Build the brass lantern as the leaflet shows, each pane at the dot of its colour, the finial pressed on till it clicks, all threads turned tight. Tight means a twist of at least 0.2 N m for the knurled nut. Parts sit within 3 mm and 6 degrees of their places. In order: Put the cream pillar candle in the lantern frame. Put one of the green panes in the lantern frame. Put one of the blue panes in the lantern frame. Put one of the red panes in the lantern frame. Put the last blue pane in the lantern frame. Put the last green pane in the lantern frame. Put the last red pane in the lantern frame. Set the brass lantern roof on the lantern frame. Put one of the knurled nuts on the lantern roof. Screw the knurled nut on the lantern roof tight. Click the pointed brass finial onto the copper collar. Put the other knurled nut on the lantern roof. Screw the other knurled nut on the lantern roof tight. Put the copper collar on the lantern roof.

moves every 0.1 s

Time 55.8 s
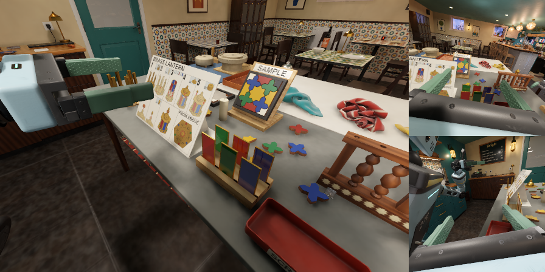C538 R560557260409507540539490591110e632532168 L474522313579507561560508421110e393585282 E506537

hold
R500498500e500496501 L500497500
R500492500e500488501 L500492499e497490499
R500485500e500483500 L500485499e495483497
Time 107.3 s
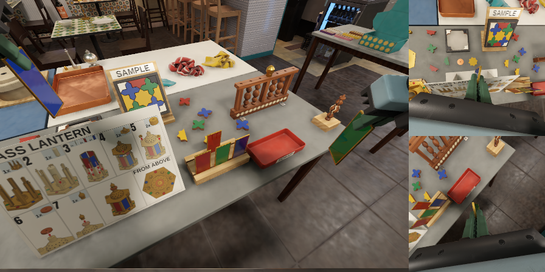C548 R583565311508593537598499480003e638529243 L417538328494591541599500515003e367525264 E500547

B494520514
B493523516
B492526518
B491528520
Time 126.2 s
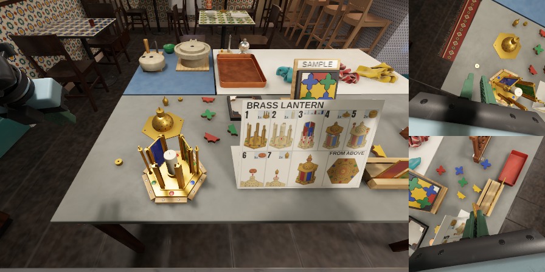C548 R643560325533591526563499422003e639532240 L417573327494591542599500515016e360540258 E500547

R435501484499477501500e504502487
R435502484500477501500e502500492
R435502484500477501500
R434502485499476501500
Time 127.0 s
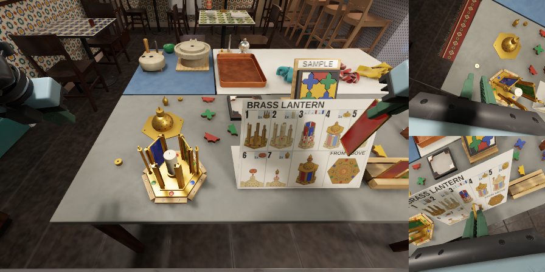C548 R586560314507591541599499485003e638528240 L417572327494591542599500515016e361540258 E500547

R432501492500474501500e486483525
R431502493499474501500e482482530
R431502493499474501500e477481533
R430501495500473501500e473482535
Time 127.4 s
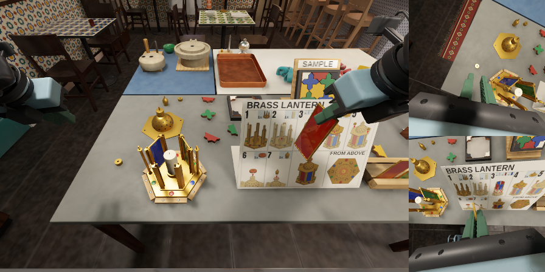C548 R556561312491591540597499524003e631520253 L417572327494591542599500515016e361540258 E500547

R430501496500472501500e469483536
R431501497499473501500
R431502498499473501500
R431501500500472501500
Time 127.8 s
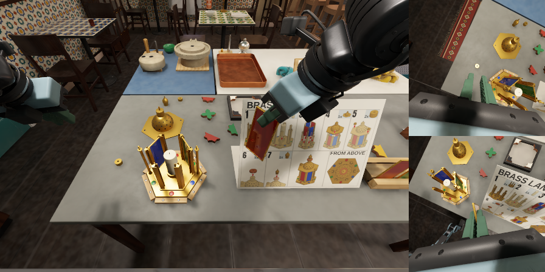C548 R526561311475591533579499562003e616514270 L417572327494591542599500515016e361540258 E500547

R431501501500472501500e455496535
R431501501500472501500e451498533
R432501501500472501500e449504531
R431501500499472501500e445508529
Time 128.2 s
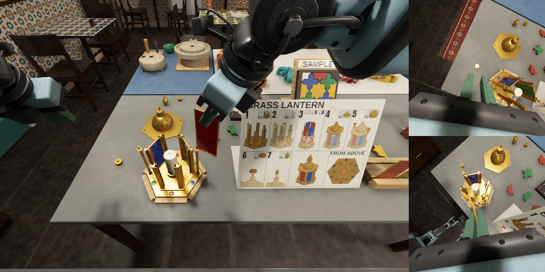C548 R497561312464591519546499589003e595513285 L417572327494591542599500515016e361540258 E500547

R434503500499473501500e443511525
R438509500500473501500e444515521
R446519500500474501500e451522517
R467527500500481501500
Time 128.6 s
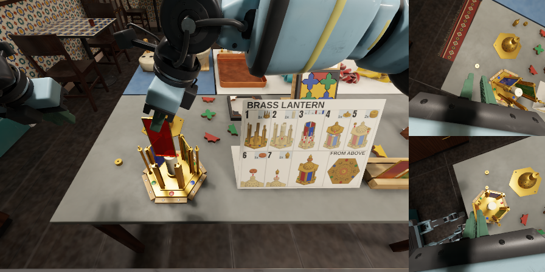C548 R473566313459591503507500600003e572519295 L417572327494591542599500515016e361540258 E500547

R489528500500490501500
R499517500
R501506499
R500501499
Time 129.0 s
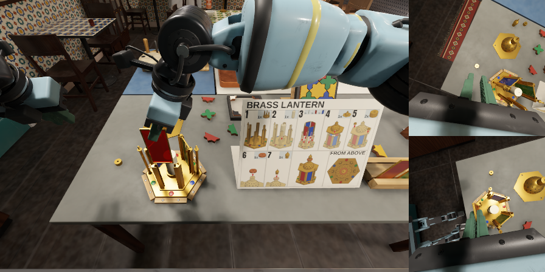C548 R471572312458591501502500600003e570525297 L417572327494591542599500515016e360540258 E500547

hold
hold
hold
R501508502499499500500
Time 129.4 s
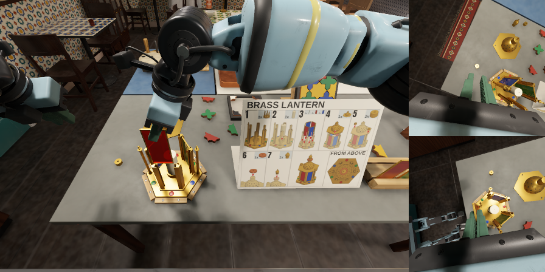C548 R471572313458591501502500600003e570525297 L417572327494591542599500515016e360540258 E500547

R501515504
R500517504
R500516502
R500524500
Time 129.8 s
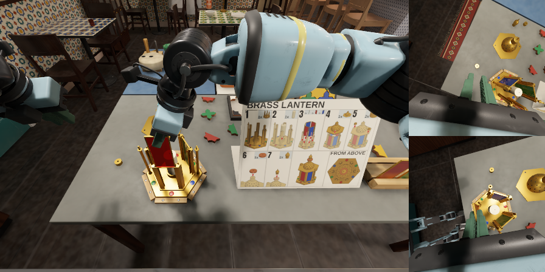C548 R472580314458591500501501600003e570529298 L417572327494591542599500515016e361540258 E500547

R500534499
R500540500
R500543500e496519503
R500541500
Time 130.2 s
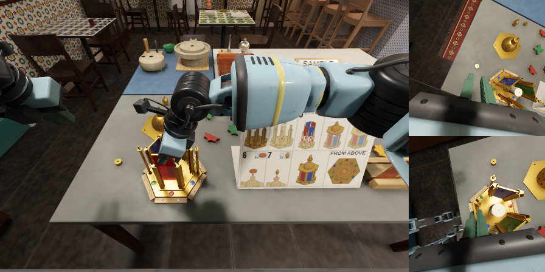C548 R472598313458591500501501600003e570537299 L417572327494591542599500515016e360540258 E500547

R500537500
R500528500
R500518500
R500508500
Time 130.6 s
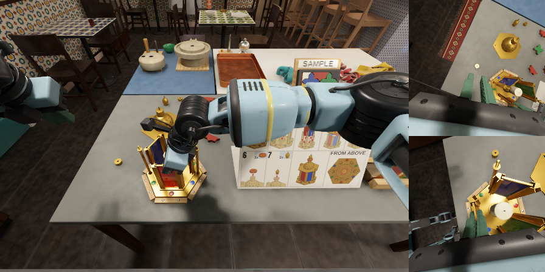C548 R472609313458591500501501600003e569544299 L417572327494591542599500515016e361540258 E500547

R500502500
hold
hold
R500500500500500499513
hold
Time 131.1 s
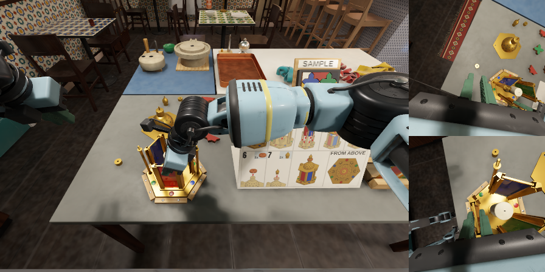C548 R472609313459591500501501600013e568544299 L417572327494591542599500515016e361540258 E500547

hold
hold
hold
hold
R500486500
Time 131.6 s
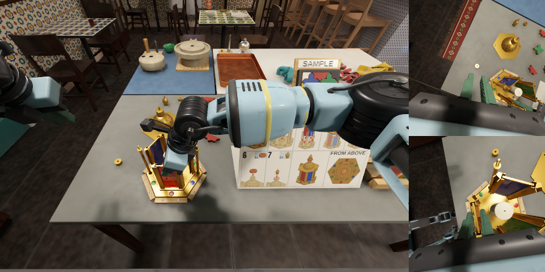C548 R472609313459591500501501600016e568544299 L417572327494591542599500515016e361540258 E500547

R500470500500501500500
R503458500500505500500
R511456501500511500500
R533471504500519500500e532473492
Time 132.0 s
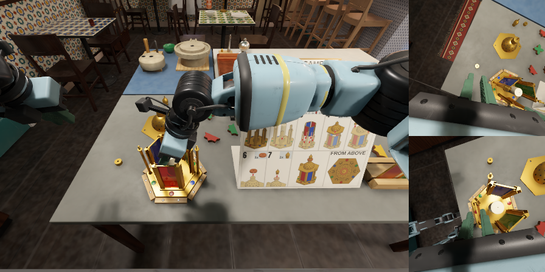C548 R474593314459591504510500599016e572534298 L417572327494591542599500515016e361540258 E500547

R554492505500525501500e550481487
R564501505499526501500e556490483
R565503504499526500503e555492479
R564504504500526500500
